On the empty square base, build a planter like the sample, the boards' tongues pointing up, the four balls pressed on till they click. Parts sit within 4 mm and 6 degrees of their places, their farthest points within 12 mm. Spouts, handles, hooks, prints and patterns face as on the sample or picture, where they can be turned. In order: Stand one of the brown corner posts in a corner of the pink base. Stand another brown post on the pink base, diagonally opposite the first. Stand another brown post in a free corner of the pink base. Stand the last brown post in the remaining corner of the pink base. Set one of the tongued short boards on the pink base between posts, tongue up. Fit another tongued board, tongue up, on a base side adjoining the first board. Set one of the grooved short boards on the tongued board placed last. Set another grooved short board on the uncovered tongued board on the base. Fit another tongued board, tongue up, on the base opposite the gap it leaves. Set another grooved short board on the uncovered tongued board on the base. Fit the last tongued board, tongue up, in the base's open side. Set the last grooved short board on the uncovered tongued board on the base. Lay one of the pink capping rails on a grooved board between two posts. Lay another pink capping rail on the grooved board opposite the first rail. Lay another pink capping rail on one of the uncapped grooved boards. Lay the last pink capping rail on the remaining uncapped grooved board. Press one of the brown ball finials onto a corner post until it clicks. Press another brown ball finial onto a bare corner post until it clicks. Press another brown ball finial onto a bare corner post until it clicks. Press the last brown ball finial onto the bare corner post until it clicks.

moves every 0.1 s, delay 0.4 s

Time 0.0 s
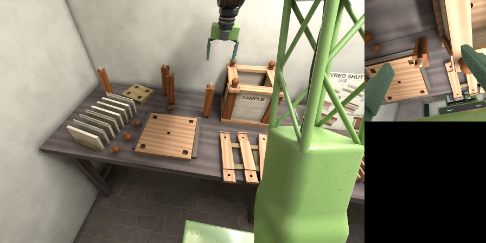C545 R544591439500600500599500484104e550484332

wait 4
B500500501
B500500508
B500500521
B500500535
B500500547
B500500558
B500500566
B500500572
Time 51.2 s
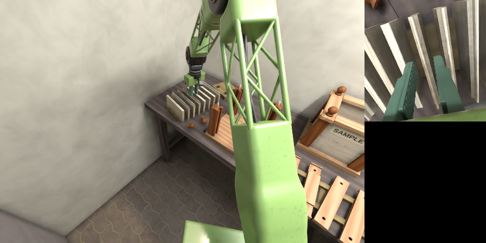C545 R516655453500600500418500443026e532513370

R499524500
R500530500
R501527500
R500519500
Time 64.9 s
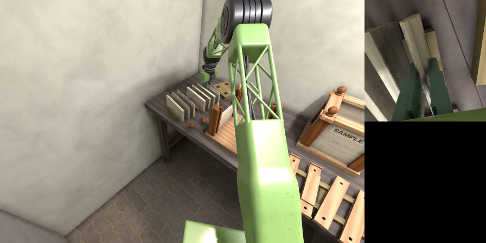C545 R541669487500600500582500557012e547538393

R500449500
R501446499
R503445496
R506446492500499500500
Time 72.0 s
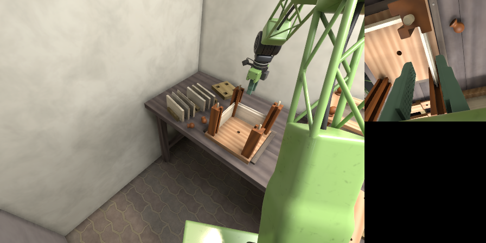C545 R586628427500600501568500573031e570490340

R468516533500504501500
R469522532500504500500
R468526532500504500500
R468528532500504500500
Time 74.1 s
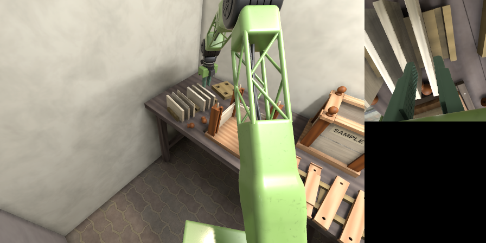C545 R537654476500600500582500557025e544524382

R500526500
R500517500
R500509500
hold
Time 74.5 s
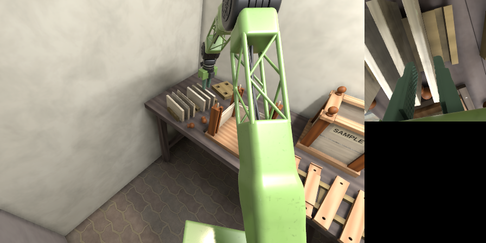C545 R537660476500600500582500557025e544527384

hold
R500499500500501500475
hold
R500500500500500500500
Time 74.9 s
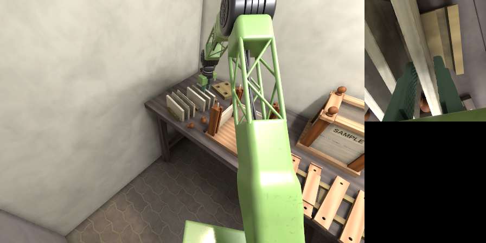C545 R537668476500600500582500557025e544531387

hold
hold
hold
hold
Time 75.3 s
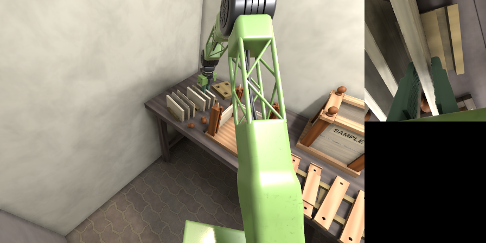C545 R537668476500600500582500557013e544531387

hold
R500493500
R500485500
R500470500
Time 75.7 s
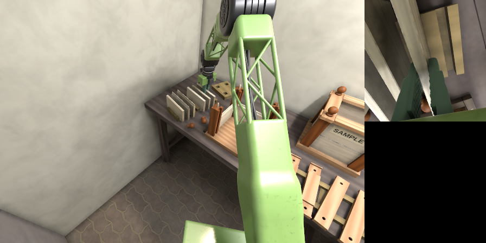C545 R537668476500600500582500557012e544531387

R500459500
R500449499
R500446500
R503445497
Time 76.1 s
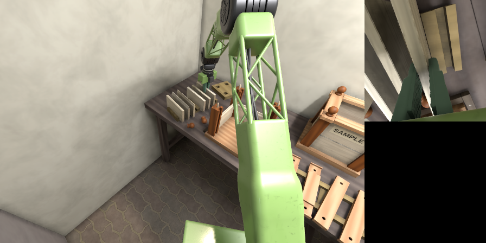C545 R537664476500600500582500557012e544529386

R508446492500499500500
R514448486500498500500
R520453481500498500500
R525458475500497500500
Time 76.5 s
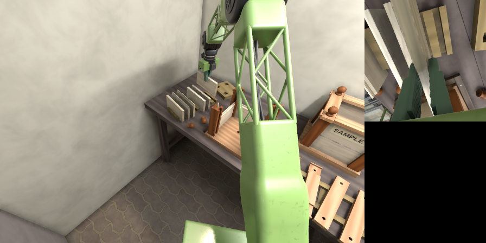C545 R537642476500600500582500557012e545520378

R527461472499497500500
R530465470499497500500
R532468468500496500500
R533469466500496500500
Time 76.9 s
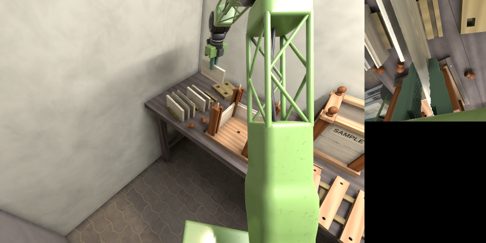C545 R544620469500600500581500559012e548508366

R534471466500496500500
R535475466499496500500
R535477465499496499500
R535481465500496499500
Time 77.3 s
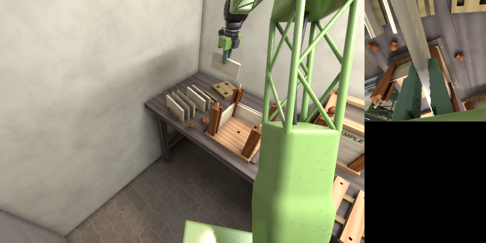C545 R557605456500600501577500563012e555496352

R535486465500496500500
R535493465499496500500
R534503466499496500500
R530518470500496500500
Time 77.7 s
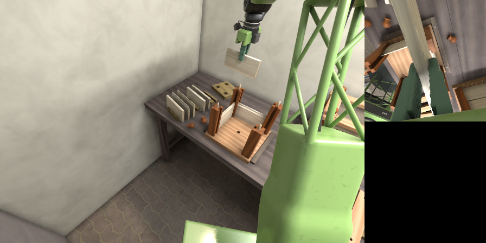C545 R573595441500600500573500568012e562487337

R525531475500497499500
R516539484
R509539491
R504531496500499500500
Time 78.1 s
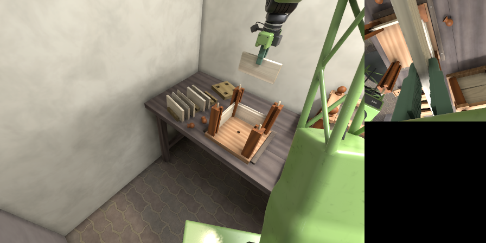C545 R588594426499600500569500572012e567481325

R501520499
R500509500500500500500
hold
hold
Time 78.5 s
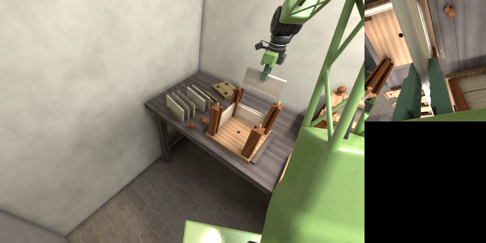C545 R594610420500600500568500574012e571482325

hold
R500504499
R500509499
R500512500
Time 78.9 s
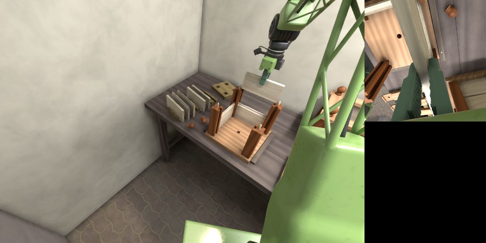C545 R594614420500600500567500574012e572483328

R500514500
R500522500
R500532500
R500537500
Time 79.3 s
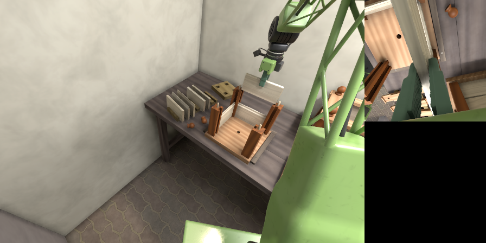C545 R594616419500600500567500574012e573484329

R500535500
R500527500
R500519500
R500513500
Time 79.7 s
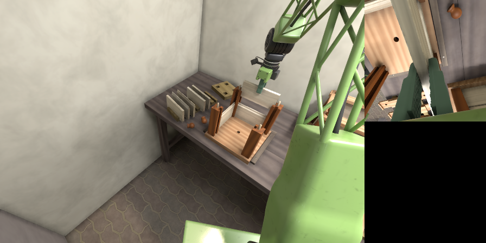C545 R594628419500600500567500574012e574487334

R500510500
R500505500
hold
R500502500
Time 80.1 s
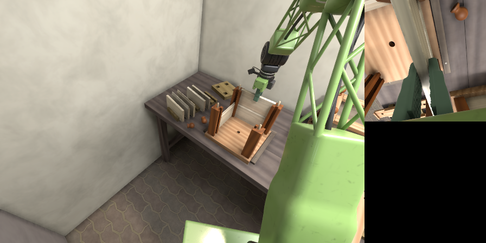C545 R594639419500600500567500574012e576491341

hold
R500502500500500500519
hold
hold
hold
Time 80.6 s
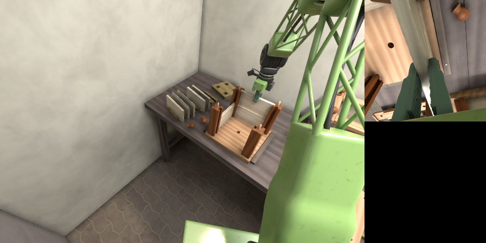C545 R594640420500600500567500574012e576492343

hold
hold
hold
hold
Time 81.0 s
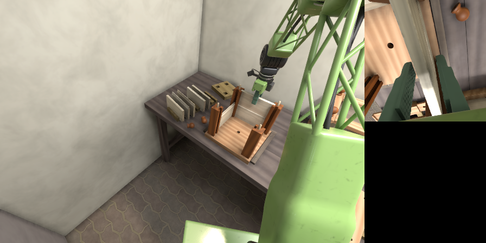C545 R594641420500600500567500574031e576492343

R500494500
R500486500
R499474500
R495466503
R485465512500502500500
R474470521500503500500
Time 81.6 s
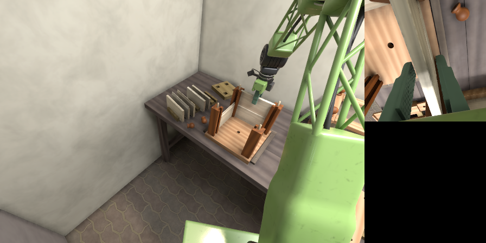C545 R594640419500600500567500574031e576492342

R465479528500503500500
R460486531500504500497
R458493534500504500500
R458495534500504501500
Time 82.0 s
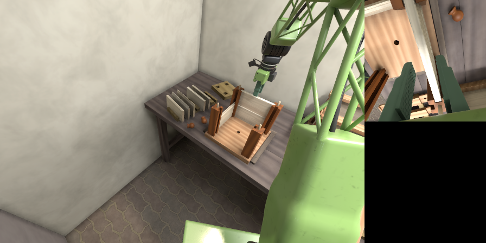C545 R591627422500600500568500573031e572488337

R458497533500504501500
R458500533500505500500
R458503534501505500500
R458507534501504501500
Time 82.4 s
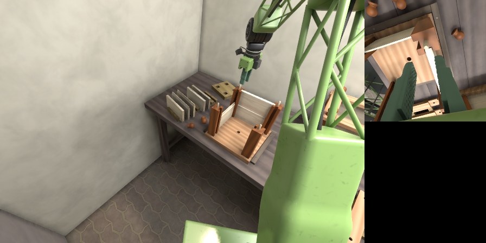C545 R575620434501600500572500569028e564490341

R459512533500504501500
R460517531500504500497
R463524529501503500500
R467531526501503500500
